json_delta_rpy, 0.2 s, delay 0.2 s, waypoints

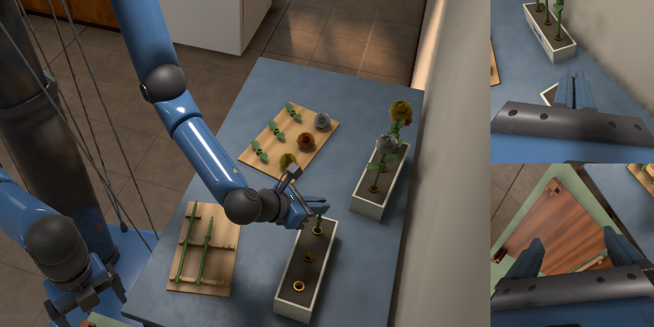R 441 -216 210, 7 0 -100, 20 98 1, 94. L 598 279 167, 34 80 -50, 92 -40 0, 7. Base. Camera 905 -324 1048, -44 50 -75, 75 66 0

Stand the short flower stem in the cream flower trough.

{"right": {"position": {"x": 0.2, "y": 0.2, "z": 0.4}}, "left": {"position": {"x": -0.5, "y": -0.6, "z": -2.2}, "rotation": {"roll": -0.5, "pitch": 0.0, "yaw": 0.0}, "grip": 0.28}, "base": {"forward": 0.3, "left": -0.2, "turn_left": 0.0}}
